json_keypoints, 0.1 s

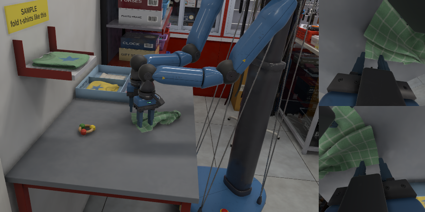R 524 -103 853, 0 0 -100, 92 -39 0, 41. L 538 32 854, 0 -1 -100, -100 -8 0, 40. Base. Camera 963 995 1443, -41 -80 -43, -90 42 7
{"right": {"points": [523.5, -102.7, 973.3, 495.5, -90.9, 853.3, 551.9, -114.5, 853.4]}, "left": {"points": [537.5, 32.1, 973.7, 507.9, 29.1, 853.7, 567.6, 34.0, 853.8]}, "base": [0.0, 0.0, 0.000]}

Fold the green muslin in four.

{"right": {"points": [523.2, -102.9, 967.1, 495.2, -91.1, 847.0, 551.6, -114.7, 847.1]}, "left": {"points": [536.7, 31.9, 967.0, 507.1, 28.8, 847.0, 566.8, 33.7, 847.1]}, "base": [0.0, -0.1, 0.000]}
